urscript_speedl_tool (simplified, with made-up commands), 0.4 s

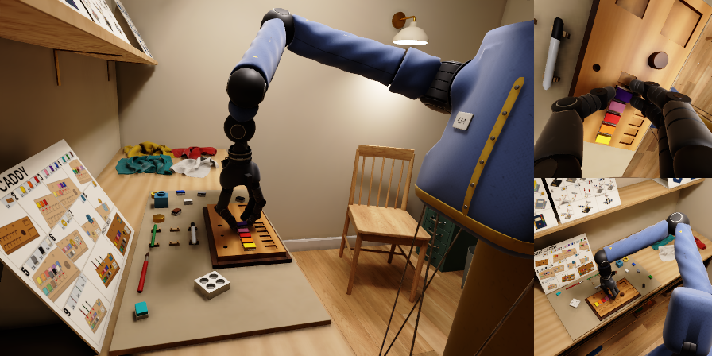R -45 369 790, 5 99 15, 82 -12 55, 22, tips 0 -24 177, 15 19 178, -15 23 178. Base. Camera 1237, 2 30 96, 100 -8 0

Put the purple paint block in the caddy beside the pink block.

speedl(in_tool([-0.008, -0.008, 0.009, 0.00, 0.00, 0.00]), a=5)
rq_move(220)
set_thumb([0.000, -0.002, -0.001])
set_index([0.000, 0.004, 0.000])
set_middle([0.000, 0.003, 0.001])
set_base([0.000, 0.000, 0.000])
